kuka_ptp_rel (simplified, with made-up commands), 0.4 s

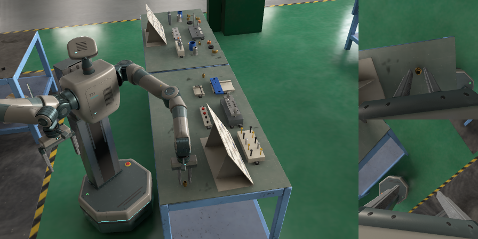R joints -7 120 23 118 -57 87 -144, 423 -430 309, 0 0 -100, 0 -100 0, 128. L joints 91 0 -104 44 -79 81 4, 767 -1 38, 0 0 -100, -64 -77 0, 38. Torso joints 680. Base. Camera 1548 -792 1360, -55 55 -63, 73 68 -5

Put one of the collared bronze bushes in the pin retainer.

L: PTP_REL {A1 -0.17, A2 -0.19, A3 -0.02, A4 -0.41, A5 -0.04, A6 -0.06, A7 -0.20}
